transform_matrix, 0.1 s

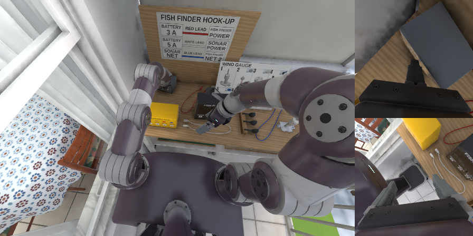R 287 -78 284, -1 41 -91, 88 -42 -20, 94. L 659 203 62, 36 24 -90, 54 -84 -1, 0. Base. Camera 7 8 807, 49 6 -87, 12 -99 0
right matrix: 0.470 0.882 -0.014 0.287 0.809 -0.424 0.407 -0.078 0.353 -0.203 -0.913 0.284; gripper: 0.094
left matrix: 0.760 0.538 0.364 0.659 0.482 -0.843 0.239 0.203 0.435 -0.006 -0.900 0.062; gripper: 0.000
base: 0.000 0.000 0.000

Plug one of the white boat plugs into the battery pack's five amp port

right matrix: 0.470 0.882 -0.015 0.288 0.809 -0.424 0.407 -0.078 0.353 -0.203 -0.913 0.284
left matrix: 0.756 0.538 0.371 0.656 0.486 -0.843 0.232 0.197 0.438 0.004 -0.899 0.063
